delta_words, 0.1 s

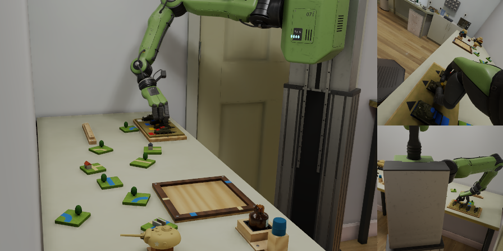R -80 429 1555, 16 99 0, 40 -6 -92, 7, tips 18 31 107, 18 61 107, 6 45 63, -10 43 56. Base. Camera 463, 1 27 96, 100 -3 0

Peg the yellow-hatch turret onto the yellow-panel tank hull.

R left 1 near 1 tipleft 1 close 7t500504498i501494497m500500500r500500500 B500500500
